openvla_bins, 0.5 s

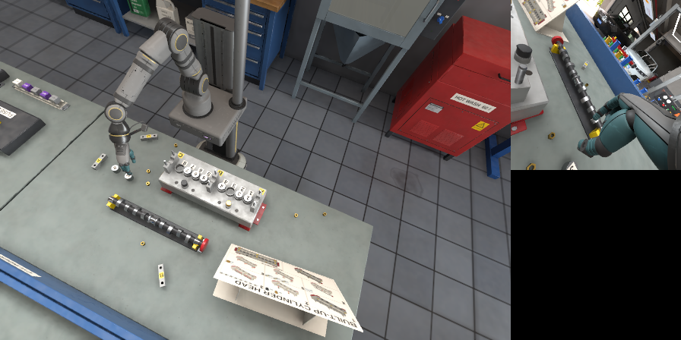R -470 -12 916, -10 47 87, 0 88 -48, 25, tips 13 13 104, 12 66 106, 5 36 62. Base. Camera 990, 10 -48 -87

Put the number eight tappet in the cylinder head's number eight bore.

51 119 181 132 109 93 80 128 128 128 128 128 128 128 128 128 128 128 128
